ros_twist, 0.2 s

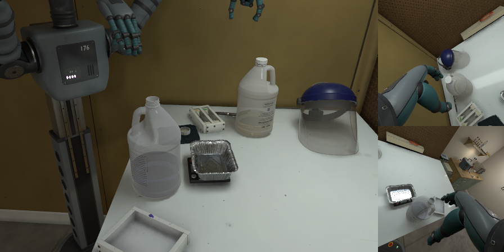R 319 58 420, 0 0 -100, 100 0 0, 96, tips 15 -12 123, 21 106 124, 4 106 125, -13 107 122, -28 104 102. L 364 492 459, -7 -4 -100, -57 -82 7, 69, tips 15 -5 125, 24 -89 126, 6 -89 125, -10 -40 66, -21 -39 60. Camera 1076 -379 643, -66 58 -48, 66 75 1

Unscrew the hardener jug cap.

right_twist: {linear: {x: 0.000, y: 0.000, z: 0.000}, angular: {x: 0.00, y: 0.00, z: 0.00}}
right_gripper: {position: 0.096}
right_thumb: {thumb_x: 0.000, thumb_y: 0.000, thumb_z: 0.000}
right_index: {index_x: 0.000, index_y: 0.000, index_z: 0.000}
right_middle: {middle_x: 0.000, middle_y: 0.000, middle_z: 0.000}
right_ring: {ring_x: 0.000, ring_y: 0.000, ring_z: 0.000}
right_little: {little_x: 0.000, little_y: 0.000, little_z: 0.000}
left_twist: {linear: {x: 0.019, y: 0.135, z: -0.074}, angular: {x: -0.04, y: -0.03, z: 0.71}}
left_gripper: {position: 0.069}
left_thumb: {thumb_x: 0.000, thumb_y: 0.000, thumb_z: 0.000}
left_index: {index_x: 0.000, index_y: 0.000, index_z: 0.000}
left_middle: {middle_x: 0.000, middle_y: 0.000, middle_z: 0.000}
left_ring: {ring_x: 0.000, ring_y: 0.000, ring_z: 0.000}
left_little: {little_x: 0.000, little_y: 0.000, little_z: 0.000}
